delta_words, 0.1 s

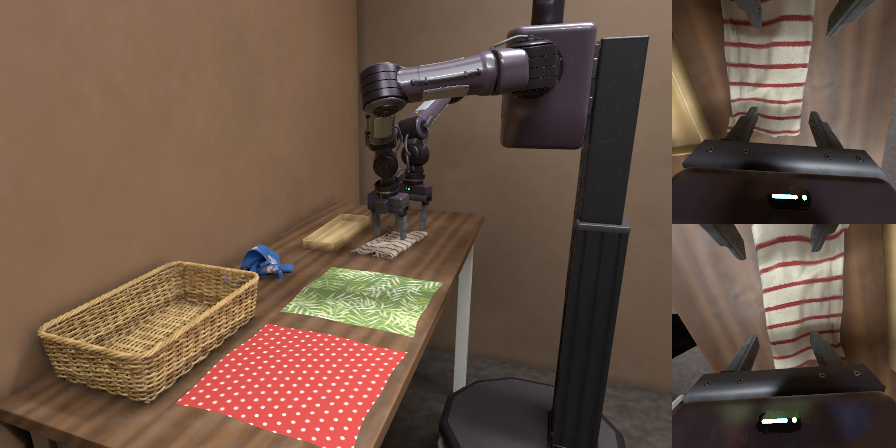R 215 429 1425, -8 99 -11, -81 1 59, 74. L 145 429 1333, 8 99 11, 81 0 -59, 74. Base. Camera 489, -1 29 96, 100 3 0

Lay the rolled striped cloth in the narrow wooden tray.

R right 1 near 1 tipaway 0 L right 2 near 1 tipaway 0 B500500500
